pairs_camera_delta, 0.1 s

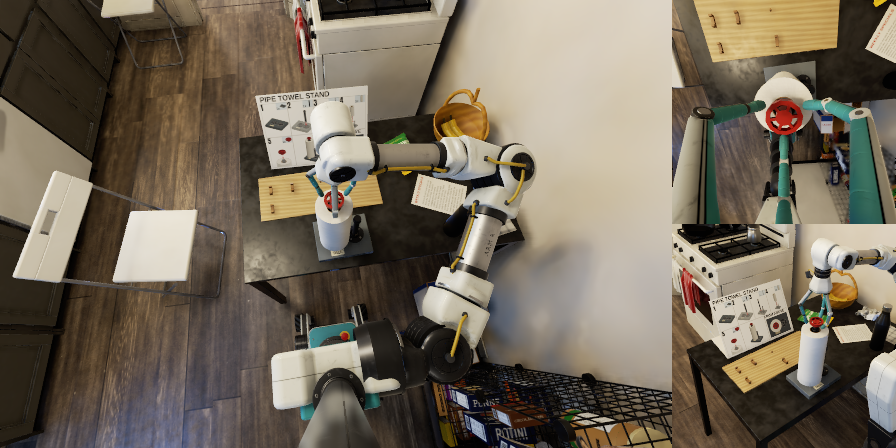R -5 -68 803, 0 37 93, 89 42 -17, 65, tips 0 -38 199, 34 20 199, -33 19 199. Camera 1075, 0 -37 -93

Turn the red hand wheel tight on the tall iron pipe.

position x=+0 y=+0 z=+0 rotation rx=-0.1 ry=+0.2 rz=+0.7 grip=-9 thumb thumb_x=+0 thumb_y=+4 thumb_z=+0 index index_x=-4 index_y=-3 index_z=+0 middle middle_x=+4 middle_y=-2 middle_z=+0
